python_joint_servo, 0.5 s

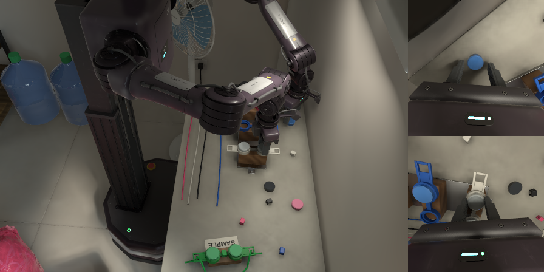R joints 94 24 -113 94 -68 1 139, 467 -89 84, 1 0 -100, 36 -93 0, 35. L joints 90 15 -123 67 -59 12 112, 560 119 32, 0 0 -100, -55 -83 0, 50. Torso joints 764. Base. Camera 425 -903 1057, -13 64 -76, 98 19 -1
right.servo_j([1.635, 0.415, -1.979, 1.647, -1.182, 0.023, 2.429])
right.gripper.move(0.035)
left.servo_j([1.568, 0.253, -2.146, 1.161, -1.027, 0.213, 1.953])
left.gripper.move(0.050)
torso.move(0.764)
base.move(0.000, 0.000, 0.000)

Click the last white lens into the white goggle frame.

right.servo_j([1.597, 0.397, -2.001, 1.609, -1.153, 0.006, 2.413])
right.gripper.move(0.000)
left.servo_j([1.566, 0.245, -2.148, 1.142, -1.030, 0.226, 1.945])
torso.move(0.762)
